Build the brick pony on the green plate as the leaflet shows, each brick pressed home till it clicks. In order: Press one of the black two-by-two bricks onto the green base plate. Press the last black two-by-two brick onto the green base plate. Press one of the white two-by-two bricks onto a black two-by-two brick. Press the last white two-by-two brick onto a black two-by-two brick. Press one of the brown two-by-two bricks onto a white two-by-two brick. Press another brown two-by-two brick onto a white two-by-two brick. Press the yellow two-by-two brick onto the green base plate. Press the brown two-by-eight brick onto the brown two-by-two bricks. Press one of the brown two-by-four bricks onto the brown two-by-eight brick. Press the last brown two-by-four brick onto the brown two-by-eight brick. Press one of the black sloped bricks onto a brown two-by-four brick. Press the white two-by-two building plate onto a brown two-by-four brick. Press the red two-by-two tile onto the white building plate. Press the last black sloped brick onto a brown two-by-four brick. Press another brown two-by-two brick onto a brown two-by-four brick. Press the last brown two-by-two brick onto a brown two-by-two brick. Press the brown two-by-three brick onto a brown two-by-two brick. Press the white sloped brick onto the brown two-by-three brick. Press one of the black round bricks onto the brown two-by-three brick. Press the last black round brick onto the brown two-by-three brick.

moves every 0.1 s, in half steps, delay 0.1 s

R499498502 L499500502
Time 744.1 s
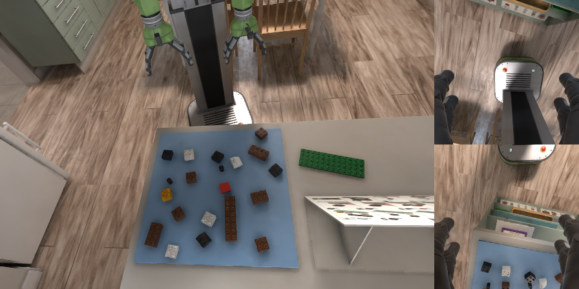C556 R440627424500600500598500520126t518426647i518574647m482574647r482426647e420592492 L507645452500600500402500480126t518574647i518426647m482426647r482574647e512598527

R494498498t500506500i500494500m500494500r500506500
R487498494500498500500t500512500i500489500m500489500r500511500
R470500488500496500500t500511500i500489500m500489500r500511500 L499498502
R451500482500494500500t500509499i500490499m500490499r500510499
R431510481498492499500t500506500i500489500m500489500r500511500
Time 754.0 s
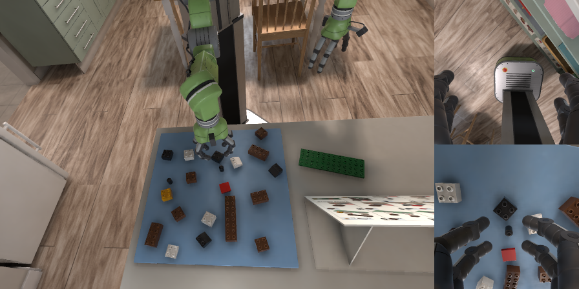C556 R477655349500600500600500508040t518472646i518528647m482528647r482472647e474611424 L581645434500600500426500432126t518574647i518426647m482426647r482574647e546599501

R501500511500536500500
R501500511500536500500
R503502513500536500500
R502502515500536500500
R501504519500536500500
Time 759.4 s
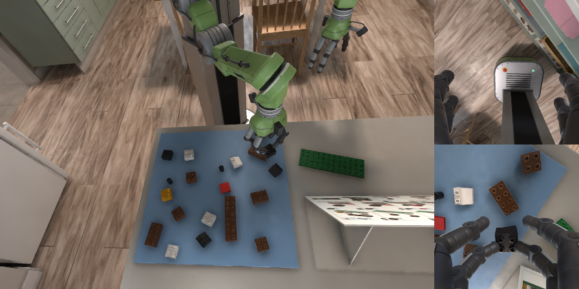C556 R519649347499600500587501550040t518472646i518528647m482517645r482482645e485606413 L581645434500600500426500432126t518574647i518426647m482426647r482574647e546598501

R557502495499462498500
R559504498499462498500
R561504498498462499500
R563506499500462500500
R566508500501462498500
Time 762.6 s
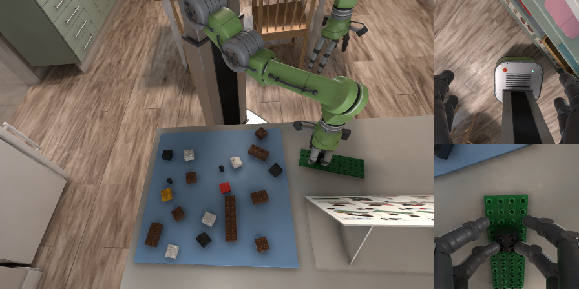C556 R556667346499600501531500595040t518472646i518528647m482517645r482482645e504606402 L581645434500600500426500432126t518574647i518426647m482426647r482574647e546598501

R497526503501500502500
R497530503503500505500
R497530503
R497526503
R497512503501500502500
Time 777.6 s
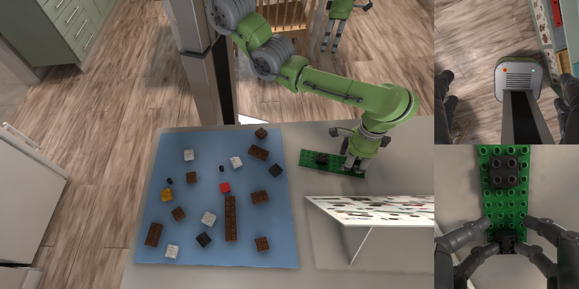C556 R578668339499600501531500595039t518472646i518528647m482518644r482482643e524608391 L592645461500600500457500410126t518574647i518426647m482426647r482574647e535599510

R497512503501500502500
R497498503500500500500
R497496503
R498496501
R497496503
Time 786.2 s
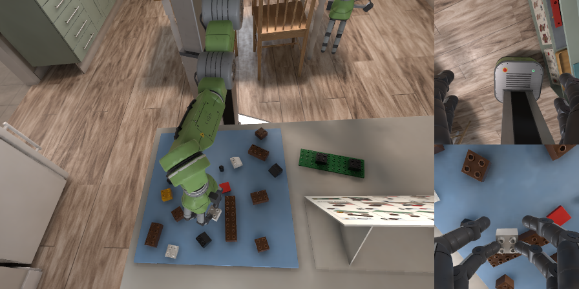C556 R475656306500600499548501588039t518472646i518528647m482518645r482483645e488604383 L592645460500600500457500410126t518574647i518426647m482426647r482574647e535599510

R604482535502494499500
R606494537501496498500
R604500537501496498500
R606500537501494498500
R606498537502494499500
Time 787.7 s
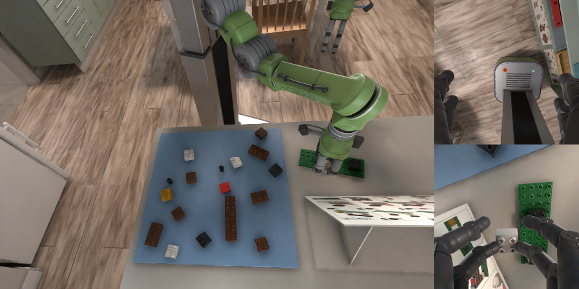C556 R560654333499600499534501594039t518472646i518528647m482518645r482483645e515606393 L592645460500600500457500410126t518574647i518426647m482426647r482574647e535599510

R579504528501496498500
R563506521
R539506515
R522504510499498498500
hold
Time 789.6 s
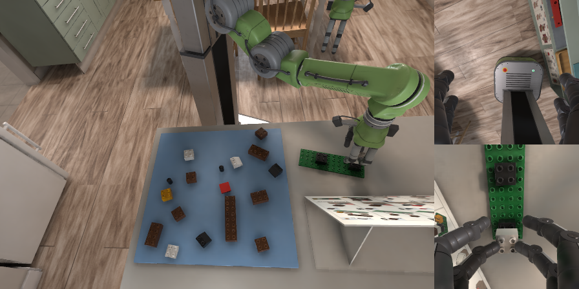C556 R578658339500600499531501595039t518472646i518528647m482518645r482483645e522606392 L592645460500600500457500410126t518574647i518426647m482426647r482574647e535599510

R499516502
R499510502
R498508501
R498504501
hold
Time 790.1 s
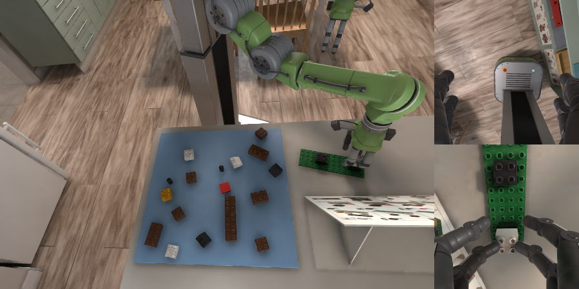C556 R578661339500600499531501595039t518472646i518528647m482518645r482483645e522607392 L592645460500600500457500410126t518574647i518426647m482426647r482574647e535599510

hold
R499500502
R499502502
R499504502
R499506502
R499510502
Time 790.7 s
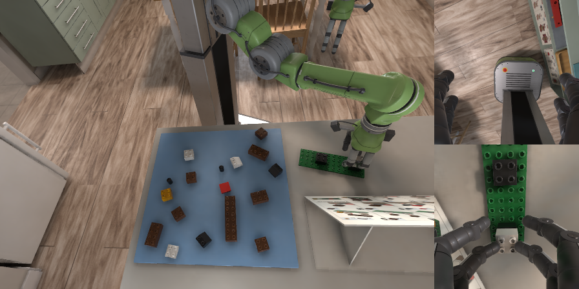C556 R578662339500600499531501595039t518472646i518528647m482518645r482483645e522607392 L592645460500600500457500410126t518574647i518426647m482426647r482574647e535599510

R498516501499500502500
R497526503501500504500
R497532503503500505500
R498528501
R498526501
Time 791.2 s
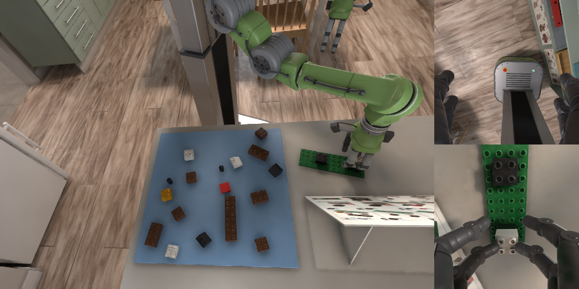C556 R578664339500600499531501595039t518472646i518528647m482518643r482482644e523607392 L592645461500600500457500410126t518574647i518426647m482426647r482574647e535599510

R498512501501500502500
R497498503502500501500
R497496503
R498496501
hold
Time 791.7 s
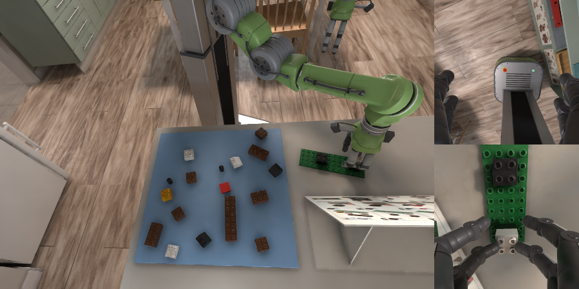C556 R578663339500600500531500595039t518472646i518528647m482518644r482483644e522608392 L593645460500600500457500410126t518574647i518426647m482426647r482574647e535599510

hold
hold
hold
hold
Rm500510499r500490499
Rm500509499r500492498
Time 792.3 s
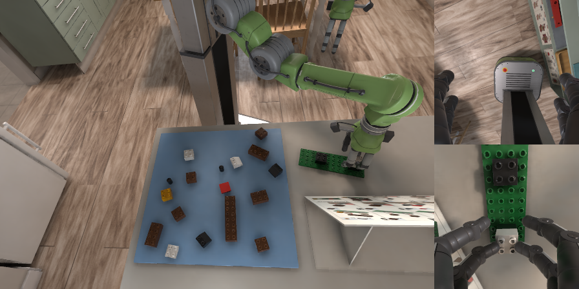C556 R578663339500600500531500595039t518472646i518528647m482518644r482483644e522607392 L592645460500600500457500410126t518574647i518426647m482426647r482574647e535599510

Rm500509499r500492498
Rm500510501r500489501
Rm500505502r500493503
Rm500502503r500497503
Rr500501502
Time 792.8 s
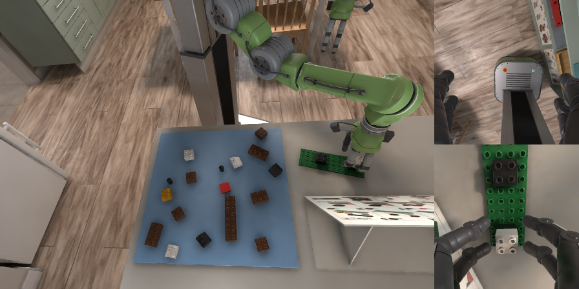C556 R578663339500600500531500595039t518472646i518528647m482531645r482469645e522607392 L592645460500600500457500410126t518574647i518426647m482426647r482574647e535599510

hold
hold
hold
R496488501m500498500r500501500
R492478500
R475466491500498500500
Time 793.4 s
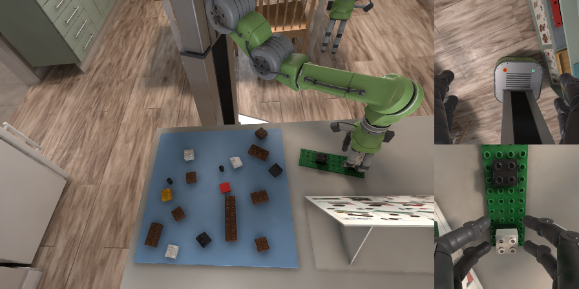C556 R577662339500600500531501595039t518472646i518528647m482529646r482471646e522607392 L592645460500600500457500410126t518574647i518426647m482426647r482574647e535599510

R457458482500496500500
R431460471500494500500
R410470465500494500500
R399480466500494500500
R394486469500492500500
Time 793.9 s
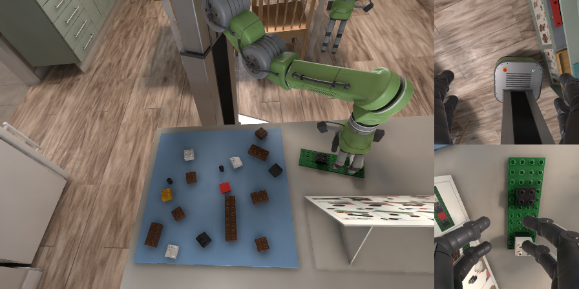C556 R561653332501600499527501596039t518472646i518528647m482528646r482471646e513606392 L592645460500600500457500410126t518574647i518426647m482426647r482574647e535599510

R391494474501492502500
R391498480501492502500
R392500487499492502500
R389500490499490502500
R387498496499490502500
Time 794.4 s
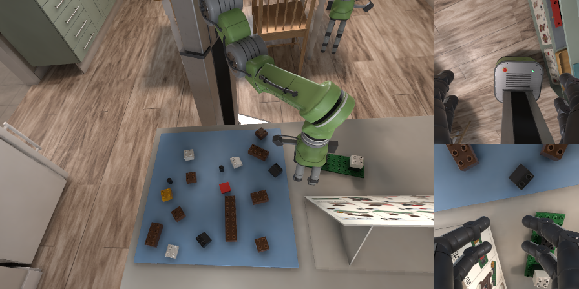C556 R533652326501600500519500598039t518472646i518528647m482528646r482471646e502606396 L592645460500600500457500410126t518574647i518426647m482426647r482574647e535599510

R387500502499492502500
R390502507499492502500
R389502513501490502500
R391500520501490502500
R391502526499490502500
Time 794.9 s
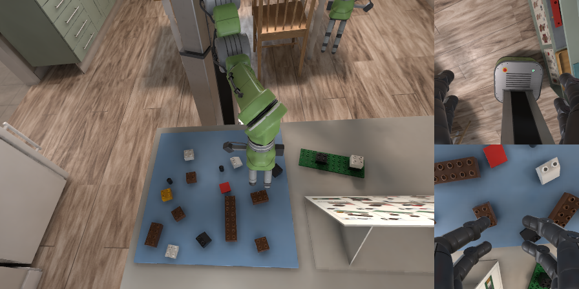C556 R503652327501600500511500599039t518472646i518528647m482528646r482471646e494606403 L592645460500600500457500410126t518574647i518426647m482426647r482574647e535599510

R393504533499490502500
R396504538501490502500
R397504544501490502500
R400504547499490502500
R402506554499490502500
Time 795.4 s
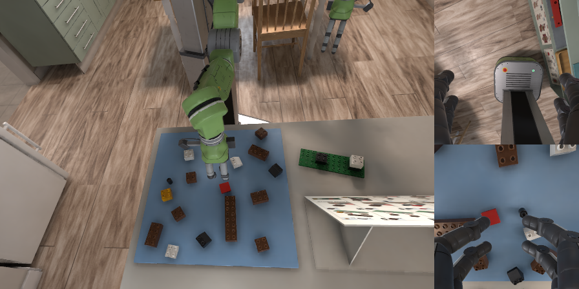C556 R475653336501600500502500600039t518472646i518528647m482528646r482471646e490605411 L592645460500600500457500410126t518574647i518426647m482426647r482574647e535599510

R407508559501490502500
R413510561501490502500
R421514561501490502500
R437516555501492502500
R452516545502494501500
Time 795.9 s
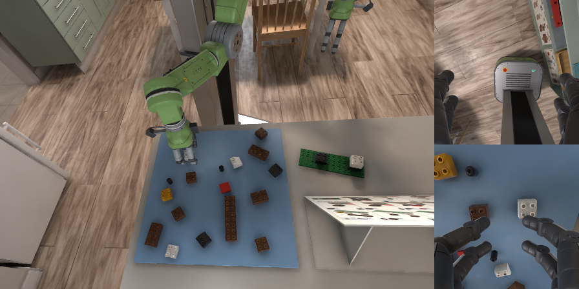C556 R452656351500600500492500600039t518472646i518528647m482528646r482471646e491605417 L592645460500600500457500410126t518574647i518426647m482426647r482574647e535599510

R469516529502496501500
R485514517
R494508507
hold
hold
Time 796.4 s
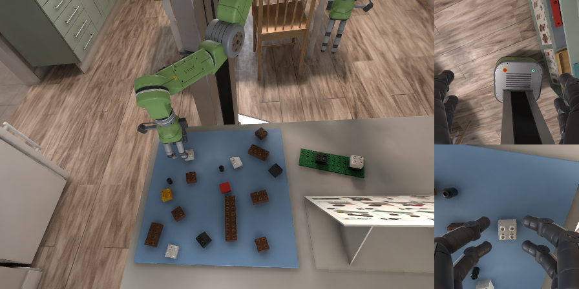C556 R446659357500600500490500600039t518472646i518528647m482528646r482471646e491606418 L592645460500600500457500410126t518574647i518426647m482426647r482574647e535599510

hold
R499512504
R497524503
R497530503498500501500
R499532502
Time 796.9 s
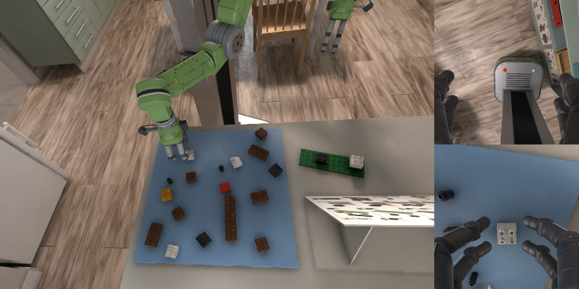C556 R446663357500600500490500600039t518472646i518528647m482528646r482471646e491607419 L592645460500600500457500410126t518574647i518426647m482426647r482574647e535599510

R499526502
R500518500
R499508502500502500500
hold
R499500502500500500500
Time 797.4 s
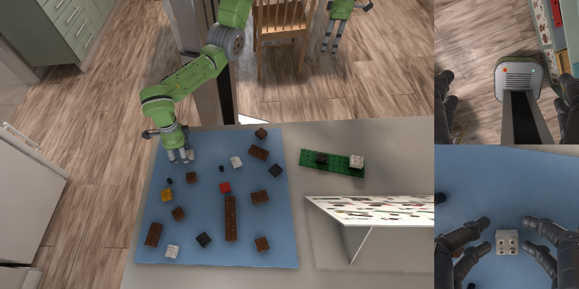C556 R446668357500600500491500600039t518472646i518528647m482528646r482471646e492609419 L592645460500600500457500410126t518574647i518426647m482426647r482574647e535599510

hold
hold
hold
R502500501
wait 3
Rm500492502r500508502
Rm500483495r500517495
Rm500483495r500517495
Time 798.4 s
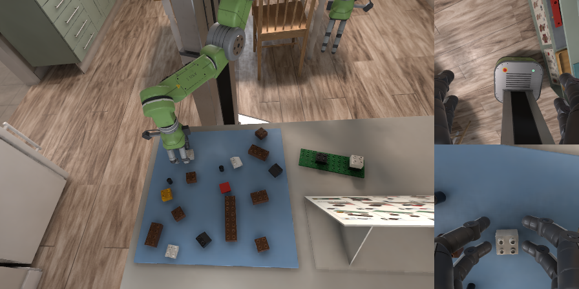C556 R446668357500600500491500600039t518472646i518528647m482524647r482475647e492609419 L592645460500600500457500410126t518574647i518426647m482426647r482574647e535599510

Rm500483494r500517494
Rm500484493r500516493
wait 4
R501490502
R502478501
R510458492500502500500
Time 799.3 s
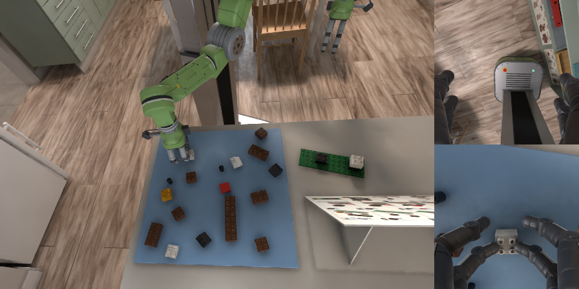C556 R446666357500600500491500600039t518472646i518528647m482517645r482482644e492608419 L592645460500600500457500410126t518574647i518426647m482426647r482574647e535599510

R522442481500504500500
R544444467500506500500
R565454452500508500500
R583472446500510500500
R593488447501512498500
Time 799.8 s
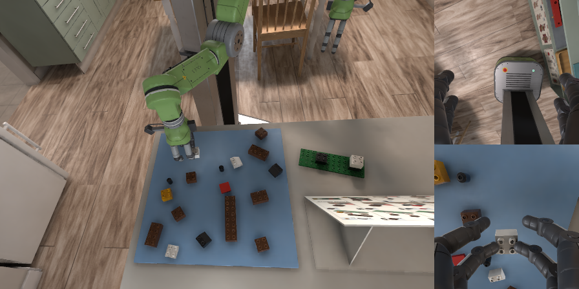C556 R458654348499600500496500600039t518472646i518528647m482517645r482482644e491605416 L592645460500600500457500410126t518574647i518426647m482426647r482574647e535599510

R600496453501512498500
R603498458499512498500
R605500467499512498500
R607502473499512498500
R609502480499512498500
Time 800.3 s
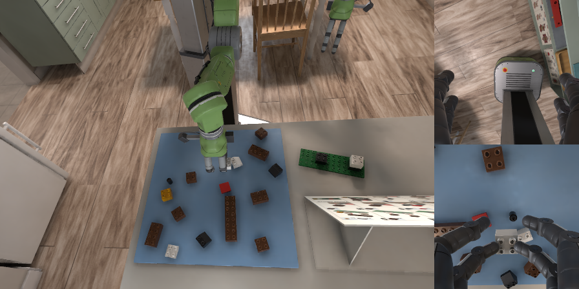C556 R485653337499600500507500600039t518472646i518528647m482517645r482482644e492607411 L592645460500600500457500410126t518574647i518426647m482426647r482574647e535599510

R609500487499512498500
R610500493499512498500
R610502501499510498500
R612502508499510498500
R610502514501512498500
